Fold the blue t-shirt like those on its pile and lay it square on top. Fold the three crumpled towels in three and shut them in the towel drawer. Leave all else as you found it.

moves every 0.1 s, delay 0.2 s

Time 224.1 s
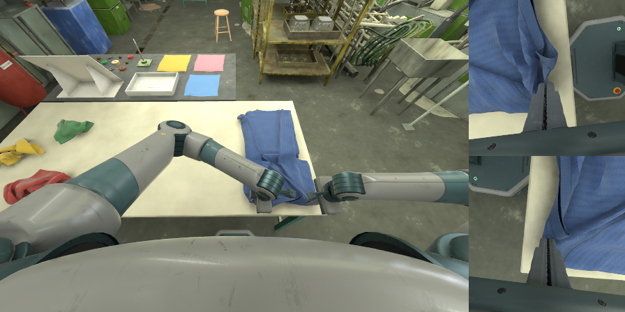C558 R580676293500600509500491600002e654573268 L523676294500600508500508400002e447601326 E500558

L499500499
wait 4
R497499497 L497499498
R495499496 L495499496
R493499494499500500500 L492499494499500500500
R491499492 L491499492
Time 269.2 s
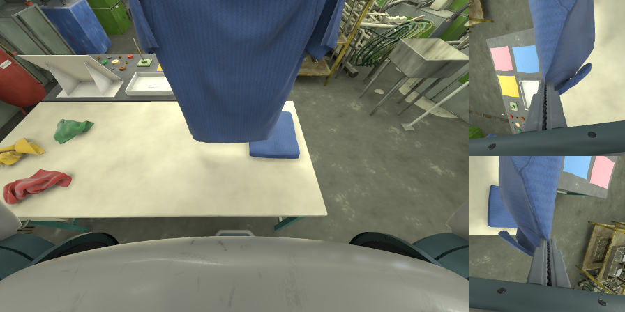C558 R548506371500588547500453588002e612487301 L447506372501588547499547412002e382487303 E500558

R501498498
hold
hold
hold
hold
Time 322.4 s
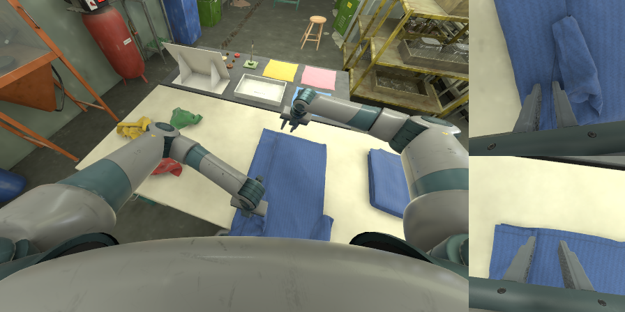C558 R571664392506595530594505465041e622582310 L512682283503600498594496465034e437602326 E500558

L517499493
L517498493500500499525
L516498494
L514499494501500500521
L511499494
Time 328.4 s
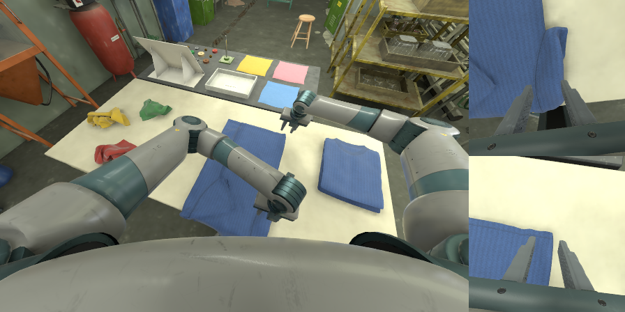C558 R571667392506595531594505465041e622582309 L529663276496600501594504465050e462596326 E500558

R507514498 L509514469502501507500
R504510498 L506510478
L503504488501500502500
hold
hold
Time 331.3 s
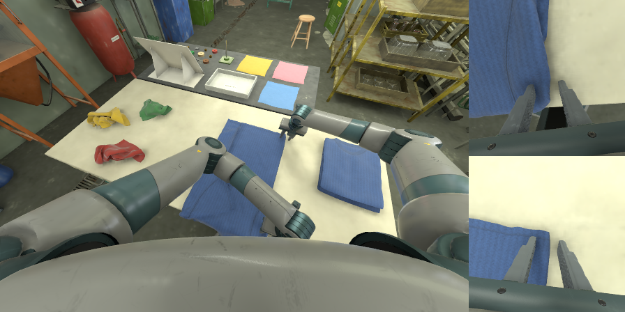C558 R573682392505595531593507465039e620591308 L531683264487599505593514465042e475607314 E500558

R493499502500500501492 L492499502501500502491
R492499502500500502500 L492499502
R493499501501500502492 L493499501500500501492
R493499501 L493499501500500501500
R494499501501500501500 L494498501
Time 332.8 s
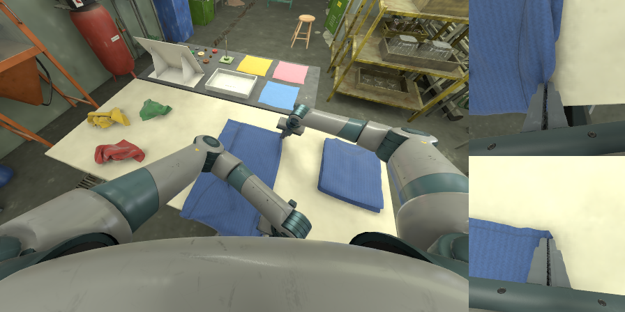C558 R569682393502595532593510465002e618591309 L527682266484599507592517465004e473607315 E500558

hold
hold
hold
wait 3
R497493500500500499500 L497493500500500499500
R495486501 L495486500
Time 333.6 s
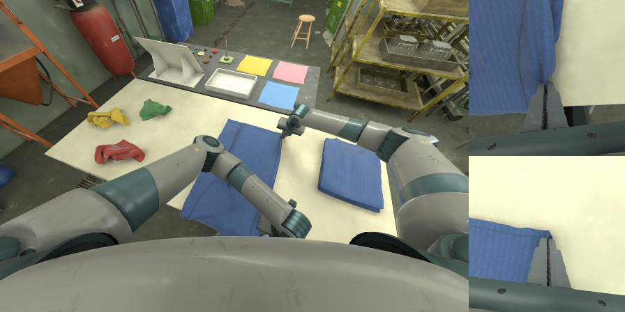C558 R569682393502595532593510465002e618591309 L527682266484599506592517465004e473607315 E500558

R492482502500500497500 L492480501499500497500
R491481503500500497500 L489479502498500497500
R488483503500500496500 L486478503498500496500
R487484504500501495500 L484479504498500495500e477488515
R485484505499501494500 L481479505498500494500
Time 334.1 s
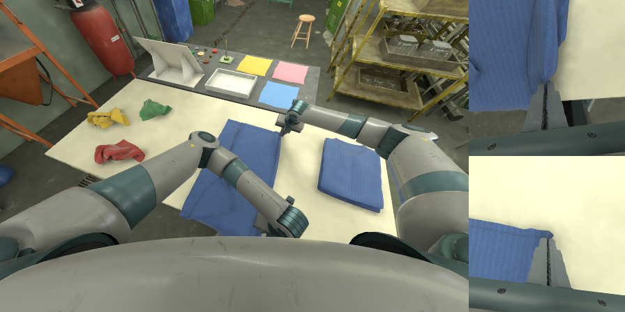C558 R567677394504595532593508465002e617589310 L524676267487599505592514465004e470605318 E500558

R482485507499500494500 L478480506498500494500
R480486507499500494500 L475482507498500494500
R478488508500500494500 L472485509498500494500
R476489509500500494500 L470488509498500494500
R474492509500500494500 L468490510497500494500
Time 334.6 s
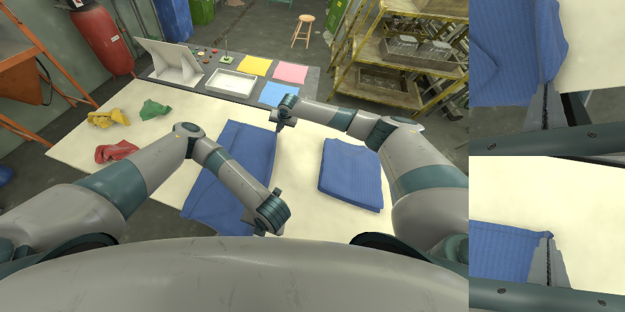C558 R560672397512594531593500464002e611587316 L516668269496600502593505464004e458601324 E500558

R472493510499500494500e463497520 L466492511497500494500
R472495510499500494500e462497519 L465494511497500494500
R471497510500500494500e461499517 L465497511498500494500
R472499508500500494500e461500515 L466499511498500494500
R474500508500500494500 L468502510498500494500
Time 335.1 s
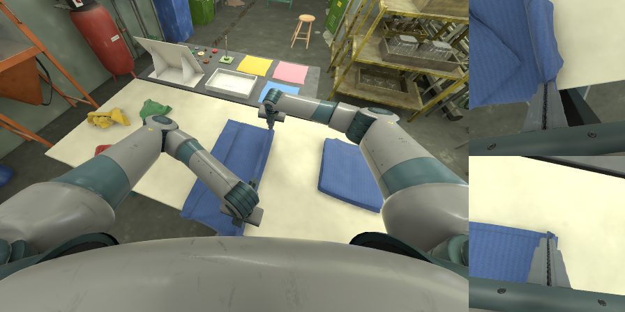C558 R550669402520593530593492464002e598586324 L503665274505600498593495464004e437597329 E500558

R476501508500500494500 L470504509498500495500
R478504507500500494500 L473506508498500495500e445490492
R480505506500500495500 L476507508498500495500e448490490
R483506505500500495500 L479509507498500494500e451491488
R485507504499499496500 L481510506498499495500
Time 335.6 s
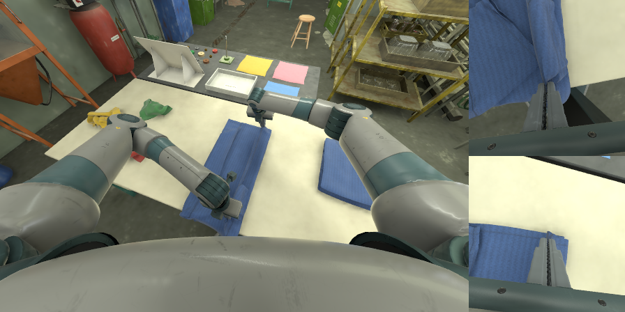C558 R540670406527592529592484464002e583586329 L490666279513599495592486464004e413594327 E500558

R487507503500499496500 L484510504498499495500
R490506502500499496500 L488509504499500496500
R494504501 L492506502
hold
L499501499
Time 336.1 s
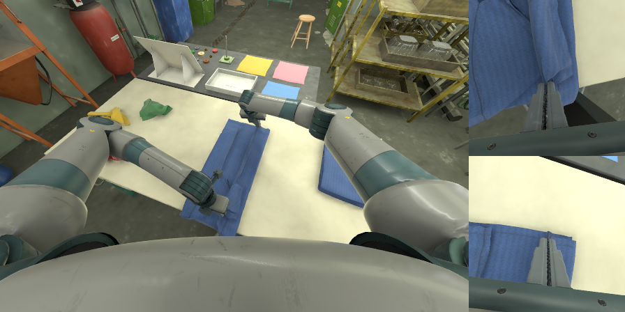C558 R534673408533590529591478465002e572588331 L483670282520598493591479465004e396592322 E500558

hold
hold
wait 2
L501499499
R502499499 L502499499
hold
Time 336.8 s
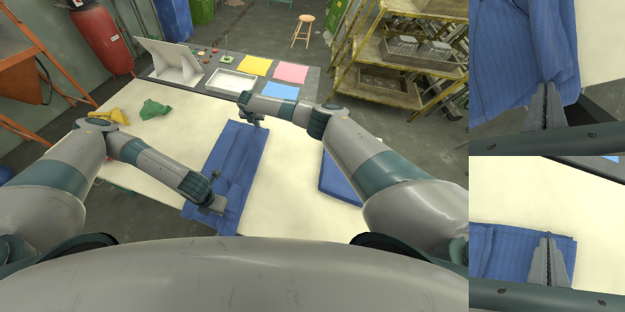C558 R533674408533590529591477465002e570588331 L483671282520598493591479465004e393592321 E500558

hold
R501499499
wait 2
R499503500499500498500 L498507499499500497500
R497508500499500496500 L496514500498500495500
R495512500499500494500 L493518501497500494500
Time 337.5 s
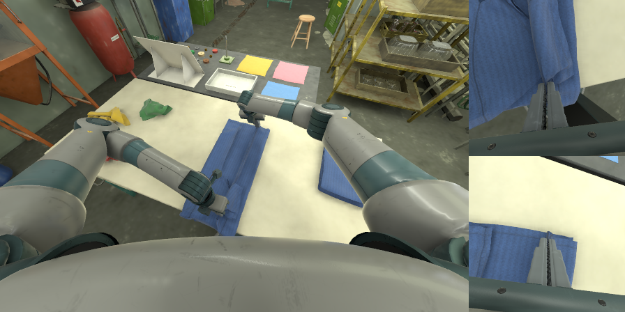C558 R534674408533590529591477465002e570588331 L483671282520598493591478465004e394592321 E500558

R495512500499500494500 L493517501498500494500
R497508500 L496511501
hold
L501501499500500499500
hold
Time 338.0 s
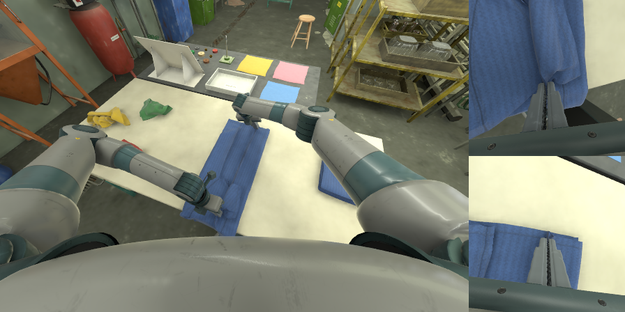C558 R533678409539588527589471466002e561590331 L481677282527596490589471466004e386593315 E500558

hold
hold
R498498499500500500512 L498498500500500500510
R497497500500500500526 L497497501500500500524
R495495501 L495495501
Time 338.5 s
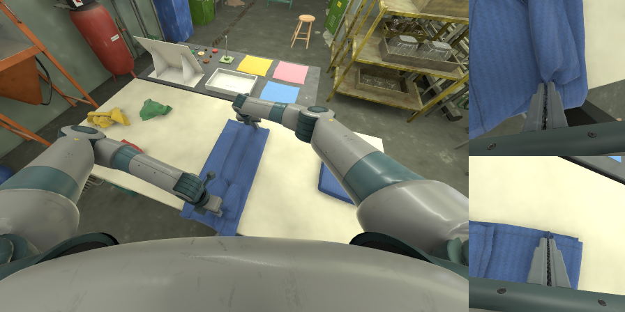C558 R532678409539588527589471466002e561591331 L481677282528596490589471466004e384594315 E500558

R494493501500500500505 L494494501500500500506
R492489501501500502500 L492491502501500502500
R491485502501500504504 L492486503502500504504
R493479501501501509500 L496479506503500509500e519483520
R496474499500501515500 L503473510505500513500e539481532
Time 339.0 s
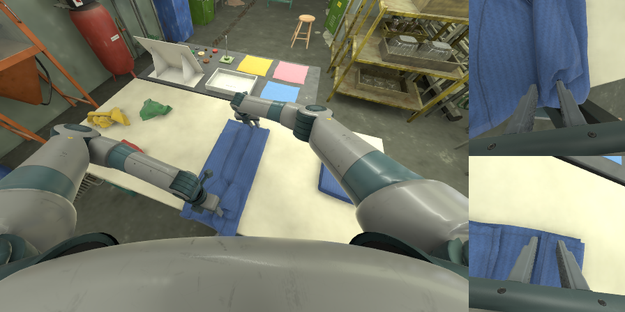C558 R530676409538588527590472466038e559590331 L478675284527596490589471465038e382591314 E500558

R504470493499501518500 L517470513505500516500e563480542
R511471488499501518500 L526471514506500516500e575482542
R511479489500501513500e543492496 L524479510504500512500
R507489492500500507503 L514488504503500507503
R501495496500500503500 L503495500
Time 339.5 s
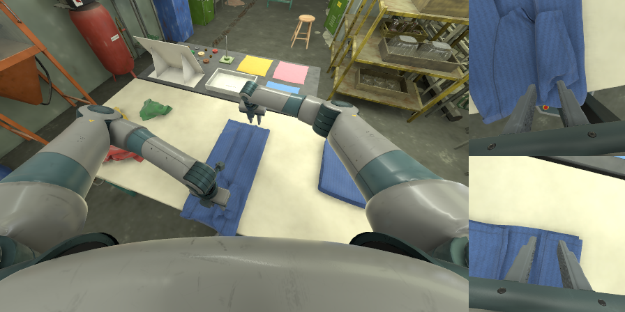C558 R530666408520594527593491465038e574586331 L482664288509600497593491464038e399585326 E500558

hold
hold
hold
hold
hold
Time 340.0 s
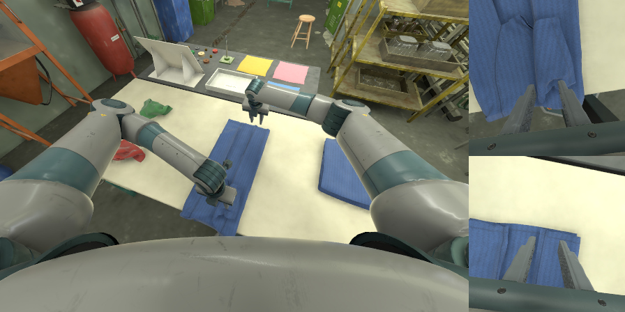C558 R531664407516595527593495464041e581584330 L484663289505600499593495464041e409583330 E500558

hold
hold
hold
hold
L511500498500500501493
L522501496501500502481
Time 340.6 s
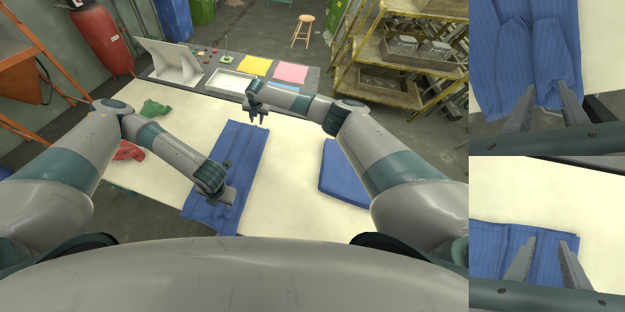C558 R530664407516595527593495464041e581584330 L484663289505600498593495464041e408583330 E500558

L535504494501500503500
L541508493502500504478
L541512494502500504500
L535515494502500505500
L525518496502500504500
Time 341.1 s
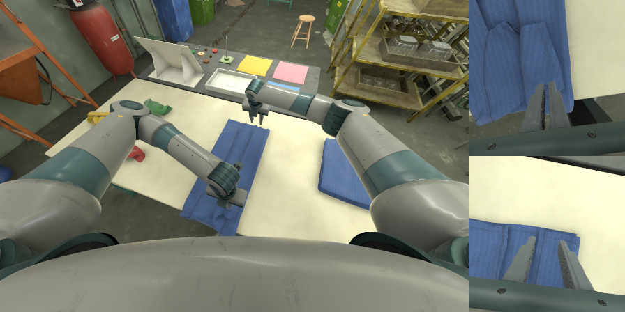C558 R530664407516595527593495464041e581584330 L494664288502600499593498464000e422586332 E500558

L515521497502500504500e526511496
L506527498e512512495
L502531499
L500531498
L499525499500500500500
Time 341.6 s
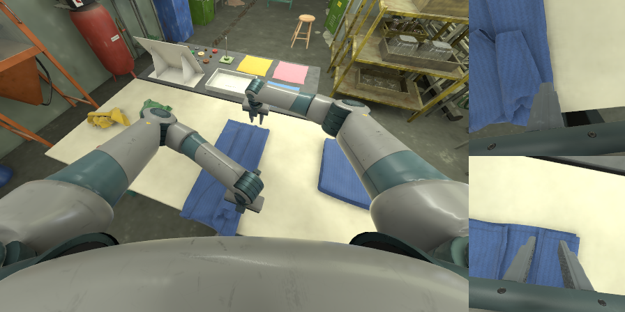C558 R530664407516595527593495464041e580584330 L504673287495600502593505464000e437592331 E500558

L497515500502500504500
L494506501503500508512
L493500502503500507500
L491498503502500505509
L489498503
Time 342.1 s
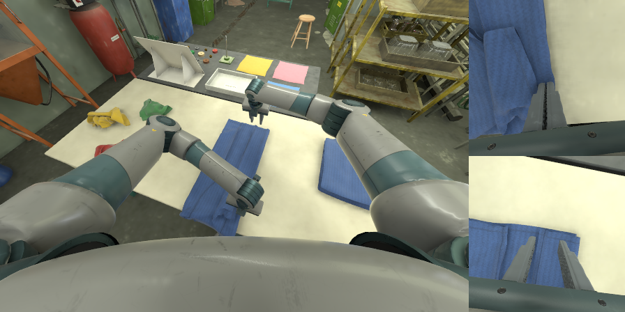C558 R530664407516595527593495464041e581584330 L503682287491600503593509464012e440598328 E500558

L486498504500500500519
L484498504499500497500
L483499505498500495523
L483499505498500494500
L483499505499500495523e468491502
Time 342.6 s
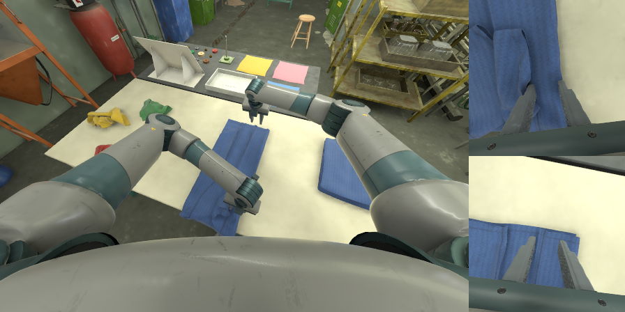C558 R530664407516595527593495464041e580584330 L499681288488599505593513465040e437596329 E500558

L484499505499500496500
L485499505499500498521
L488499504
L490500502500500499514
L494500501
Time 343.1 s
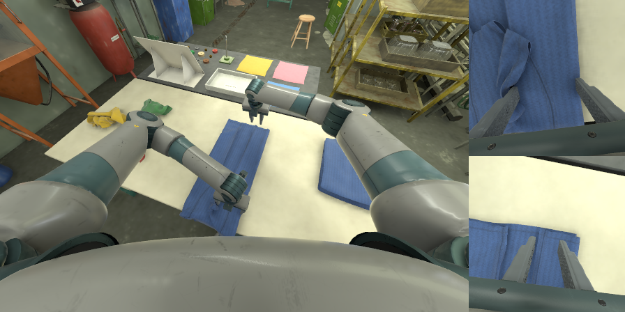C558 R530664407516595527593495464041e581584330 L492681291495600502593506464108e424593330 E500558

L496500500500500499504
L499499499500500500500
L499499499500500499500
L498496500498500496500
L494494502497500492500
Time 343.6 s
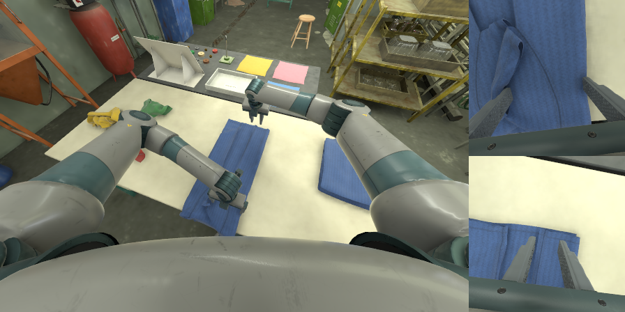C558 R530664407516595527593495464041e581584330 L489681292496600502593504464126e420593329 E500558

L484493505496500490500
L475494508496500490500
L467495511497500492500
L466496512e447480488
L469496510e459480491
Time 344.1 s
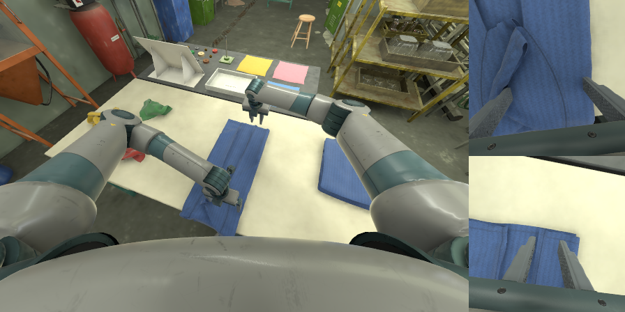C558 R530664407516595527593495464041e581584330 L485680293506600498593494464126e407590327 E500558

L475493508500500500489
L485483505501500502500
L493472503501500504465
L497463505503500507500
L498460510503500509465e518467520
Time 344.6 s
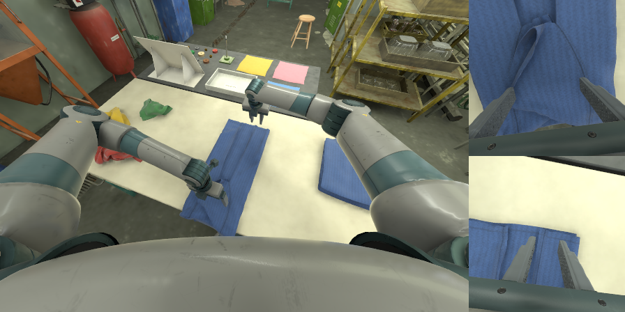C558 R531664407516595527593495464041e581584330 L474677298510599497593490464115e391582324 E500558

L494463515
L490471518
L491482513
hold
L498497501
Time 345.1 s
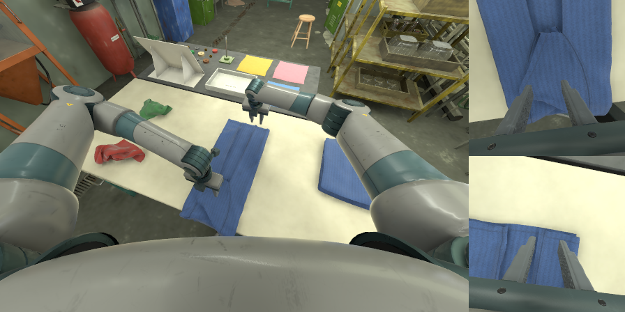C558 R530664407516595527593495464041e580584330 L471662303501600500593499464050e393570329 E500558

hold
hold
B500501499
B504506493
B511516482
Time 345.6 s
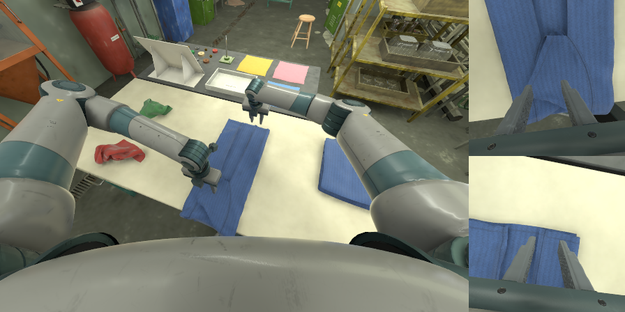C558 R530664407516595527593495464041e581584330 L470660305501600500593499464050e392568329 E500558

B519528468
L497501502500500500500 B525538457
B531545449
B534549444
B535550441
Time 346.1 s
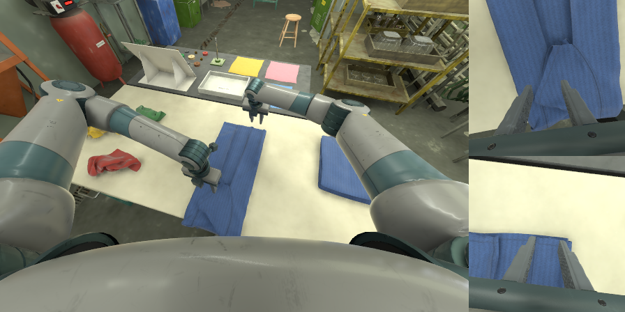C558 R530664408515595527593495464041e579584331 L469660306500600500593500464050e391568330 E500558

B534548443
B531544449
B525536457
B518527468
B510516481
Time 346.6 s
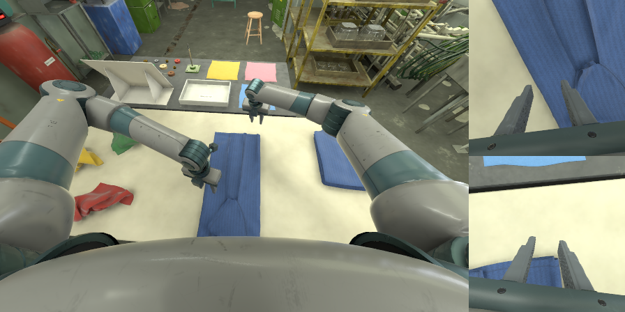C558 R531664407516595527593495464041e581584330 L470660305501600500593499464050e393568328 E500558

hold
hold
hold
hold
hold
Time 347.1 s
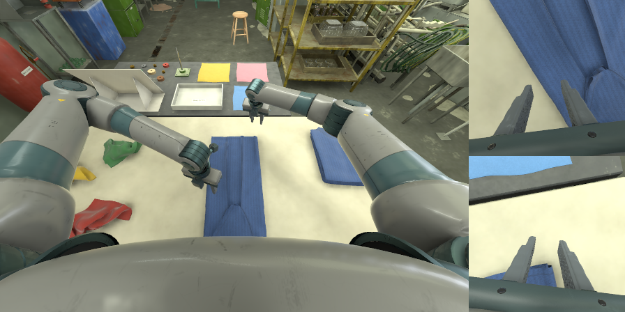C558 R531664406516595527593495464041e582584330 L470660304500600500593500464050e393568329 E500558

R499500500 L499500500
hold
hold
hold
hold
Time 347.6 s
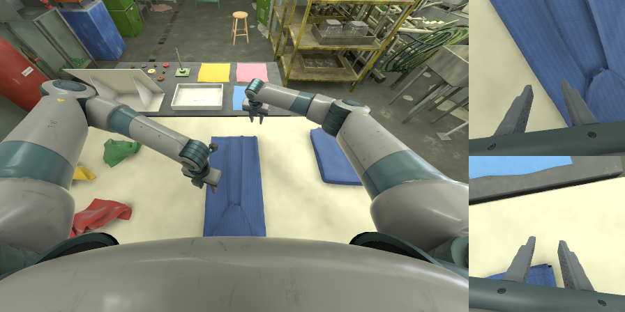C558 R531664407516595527593495464041e581584330 L470660305500600500593500464050e393568328 E500558

hold
hold
hold
R500499498499496500500 L501500505500502500500
R499500497498492500500 L501501512500505500500
R497501496497486500500 L502502522499509500500
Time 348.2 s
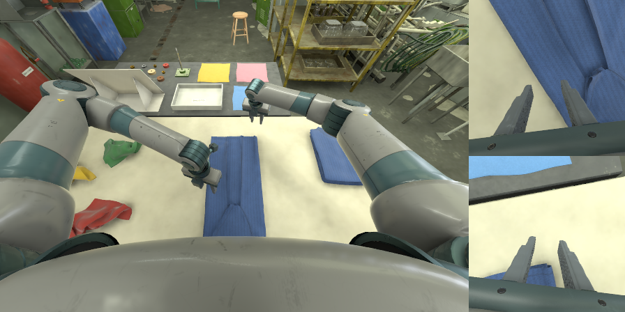C558 R531664407516595527593495464041e581584330 L470660305500600500593500464050e393568329 E500558

R496502495497482499500 L502503528499512499500
R495502494496480499500 L502504532499513499500
R495502494496479499500 L502504534500513499500
R495502494495478500500 L502504534500513499500e502488503
R496502494495478500500 L502503534499514499500
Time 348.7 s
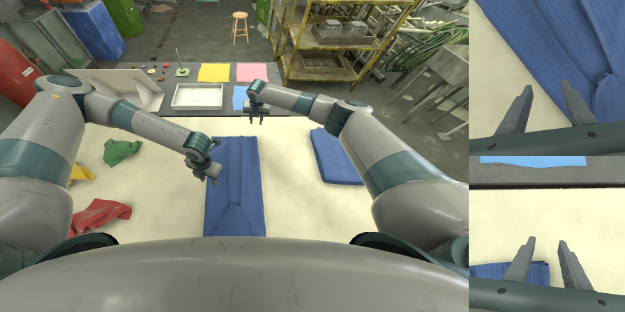C558 R529665405511596526598493483041e582584330 L470661314501600498588499453050e392565329 E500558

R496502494495478500500 L502503534499514499500
R495502494496479499500 L502503534499513499497
R495502494496479499500 L502504534500513499497
R495502493496479499500e497496502 L502504533500513499500
R496502493495478499500 L502504534500514499500
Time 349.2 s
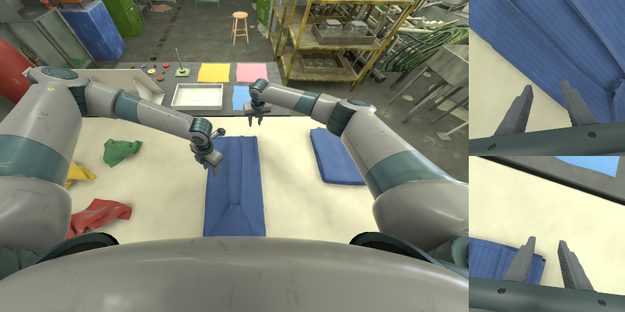C558 R527666403504598522598492516041e584583330 L471663329502600497577497436049e393560330 E500558

R496502493495478500503 L502504534500514499500
R496503493495478500500 L502504534499514500500e514499506
R496503493496479500500 L502504533499513500500e514498506
R496502493496479499500 L502503534500513500500
R496502493495479499500 L502503534500513499500
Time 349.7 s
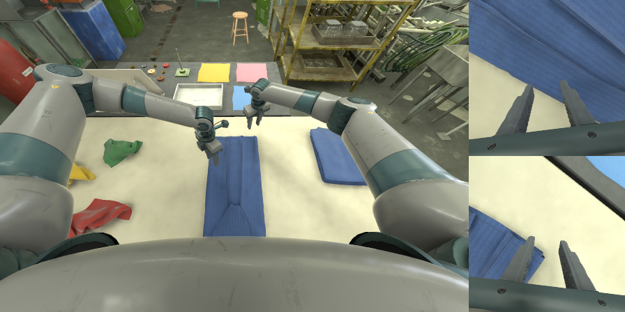C558 R525668401499599515588494547044e584582330 L472665343502600495562495422047e397559332 E500558

R496502493495478499500 L502503534500514499500
R496502493495478499500 L501504534500514499500
R496502493496479499500 L502504533500513499500
R496502493496479499500 L502504533499513499500
R496502493496479500500 L502504533499513499500
